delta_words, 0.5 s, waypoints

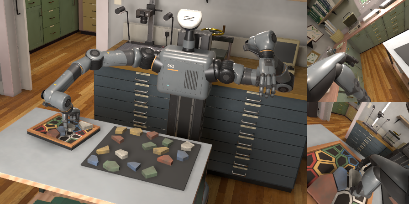R -364 929 1653, -2 100 4, 30 -3 95, 31, tips 17 13 124, 26 76 125, 6 45 64, -14 42 57. L 507 606 1493, 0 100 0, 1 0 100, 96, tips 17 13 122, 29 -106 123, 6 -107 125, -18 -107 121. Base. Camera 990, 3 42 91, 100 -6 0

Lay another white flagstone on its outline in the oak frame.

R right 1 down 7 tipaway 0 close 15t501508499i499491499m500500500r500500500 L right 0 B500500500
